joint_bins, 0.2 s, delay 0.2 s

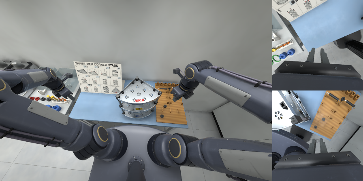R joints 2 -4 16 121 -20 69 -9, 309 -206 318, 1 -1 -100, 52 -85 1, 14. L joints 30 8 -12 107 -17 53 -64, 309 476 231, 0 0 -100, -50 -86 0, 20. Torso joints 524. Base. Camera 41 6 785, 55 4 -83, 8 -100 0

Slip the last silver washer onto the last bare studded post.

115 142 138 107 127 142 163 0 128 128 128 128 128 128 128 45 128 128 128 128
